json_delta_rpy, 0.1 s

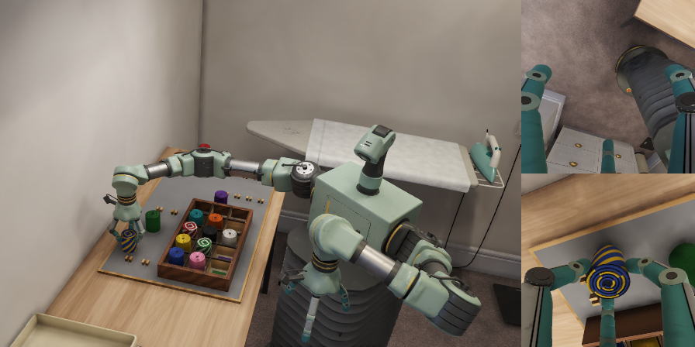R 495 -585 875, 0 0 -100, -98 19 0, 49, tips 0 -32 147, 28 17 147, -29 16 147. L 422 163 1126, 0 0 -100, 0 -100 0, 142, tips 0 82 147, 71 -41 147, -71 -41 147. Base. Camera 1119 604 2014, -61 -58 -54, -73 67 10

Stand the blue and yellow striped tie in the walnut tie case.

{"right": {"position": {"x": -0.3, "y": 0.1, "z": 9.4}, "grip": 0.24}}
